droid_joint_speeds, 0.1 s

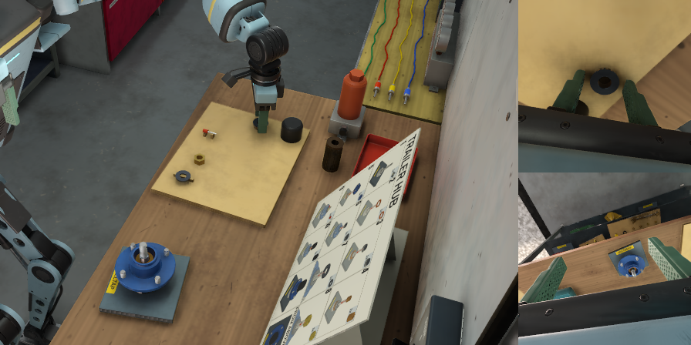R joints 150 42 -78 127 -47 100 -88, 285 -156 331, 0 0 -100, 0 100 0, 110. L joints 125 58 -116 86 97 -73 53, 537 417 33, 1 0 -100, -45 89 0, 52. Torso joints 422. Base. Camera 889 -693 992, -21 68 -70, 93 36 7

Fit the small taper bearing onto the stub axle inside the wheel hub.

[0.00, 0.00, 0.00, 0.00, 0.00, 0.00, 0.00, 0.00, 0.00, 0.00, 0.00, 0.00, 0.00, 0.00, 0.00, 0.74, 0.000, 0.000, 0.000, 0.00]
